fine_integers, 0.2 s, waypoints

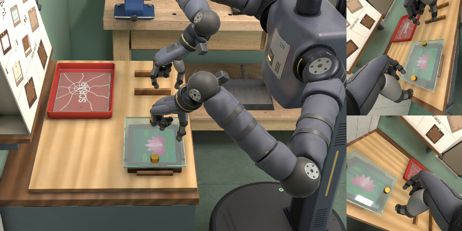R 466 40 169, 1 1 -100, 98 -18 1, 28, tips 14 17 125, 15 76 125, 6 44 74, -10 40 66, -22 40 58. L 498 256 168, 1 0 -100, -59 81 0, 28, tips 15 -17 124, 15 -76 125, 6 -43 74, -10 -40 66, -22 -39 59. Base. Camera 755 1415 1092, -18 -79 -59, -98 20 3
46616,4049,16854,24089,20166,132,2768,1448,1715,12484,1536,7611,12539,636,4356,7377,-989,4034,6582,-2173,3950,5846,49770,25617,16780,-9714,29768,-15,2783,1463,-1691,12433,1487,-7606,12535,644,-4342,7373,-960,-4039,6576,-2158,-3871,5907,0,0,0

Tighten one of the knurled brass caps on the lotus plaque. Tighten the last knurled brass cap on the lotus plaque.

46415,3944,17217,24105,20198,52,2747,1456,1727,12486,1533,7567,12541,637,4358,7389,-999,4060,6525,-2073,3950,5946,49623,25794,17162,-9742,29852,-9,2761,1469,-1690,12434,1488,-7605,12533,645,-4346,7387,-962,-4053,6580,-2167,-3884,5840,-1,0,-2
